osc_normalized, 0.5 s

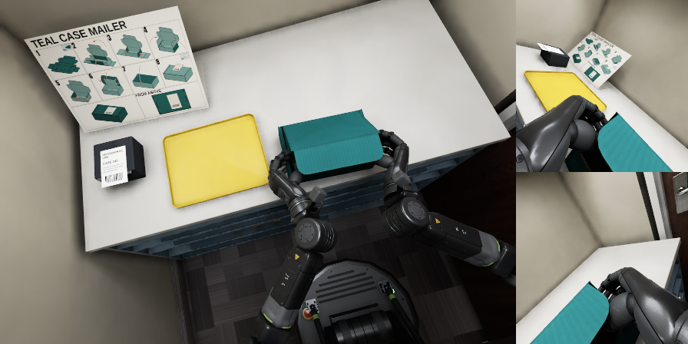R 510 -69 972, 84 37 -40, 41 -91 0, 26, tips 15 29 124, 21 71 125, 4 69 125, -12 67 122, -28 70 109. L 524 135 972, 78 -48 -41, -53 -85 0, 2, tips 16 -43 122, 21 -61 125, 4 -58 125, -13 -63 121, -28 -57 109. Base. Camera 248 218 1704, 34 1 -94, -24 -96 -10

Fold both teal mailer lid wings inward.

[-0.345, -0.193, 0.093, -0.129, 0.073, 0.107, 0.29, -0.002, -0.028, 0.001, 0.000, 0.000, 0.000, 0.000, 0.011, -0.003, 0.000, 0.031, -0.001, -0.001, 0.027, 0.000, 0.000, 0.001, 0.000, 0.000, 0.000, 0.000, 1.00, 0.008, -0.007, -0.001, 0.000, 0.000, 0.000, 0.000, 0.000, 0.000, 0.000, 0.000, 0.000, 0.000, 0.000, 0.000, 0.000, 0.000, 0.000]
